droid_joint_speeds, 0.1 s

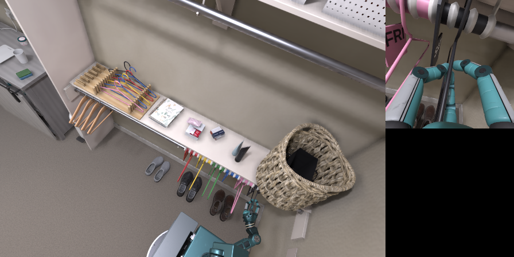R joints -56 19 68 96 -81 12, 210 556 840, -13 99 -10, 96 10 -26, 5, tips 0 -6 151, 12 7 153, -11 6 152. Torso joints 567. Base. Camera -123 -110 2320, -19 52 -83, 84 52 14

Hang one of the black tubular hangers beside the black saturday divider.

[-0.03, 0.12, -0.42, 0.06, 0.00, -0.31, 0.97, 0.000, -0.011, 0.001, 0.000, 0.000, 0.000, 0.000, 0.000, 0.000, 0.000, 0.000, 0.000, 0.00]
